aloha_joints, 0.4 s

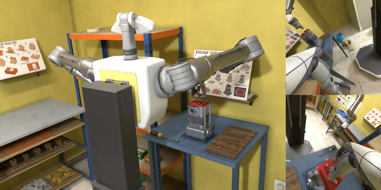R joints 93 47 -105 86 -40 56 96, 564 -60 265, 3 -11 -99, -46 88 -11, 5, tips 17 35 123, 19 66 124, 7 48 73, -11 45 64. L joints 17 102 -67 141 81 -16 -36, 311 360 116, 0 0 -100, -30 95 0, 74, tips 9 10 133, 16 -112 134, 6 -47 81, -11 -43 72. Torso joints 874. Base. Camera -827 -788 817, 73 61 -31, 62 -78 -8
[0.298, 1.782, -1.172, 2.463, 1.413, -0.275, -0.631, 0.71, 0.009, 0.010, 0.133, 0.016, -0.112, 0.134, 0.006, -0.047, 0.081, -0.011, -0.043, 0.072, 1.622, 0.821, -1.834, 1.495, -0.706, 0.979, 1.675, 0.05, 0.017, 0.035, 0.123, 0.019, 0.066, 0.124, 0.007, 0.048, 0.073, -0.011, 0.045, 0.064, 0.874, 0.000, 0.000, 0.000]

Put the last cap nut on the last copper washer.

[0.298, 1.782, -1.171, 2.463, 1.414, -0.275, -0.632, 0.71, 0.009, 0.010, 0.133, 0.017, -0.113, 0.134, 0.006, -0.047, 0.081, -0.011, -0.043, 0.072, 1.627, 0.819, -1.832, 1.489, -0.703, 0.986, 1.675, 0.05, 0.017, 0.036, 0.123, 0.020, 0.066, 0.124, 0.007, 0.048, 0.079, -0.011, 0.044, 0.071, 0.874, 0.000, 0.000, 0.000]
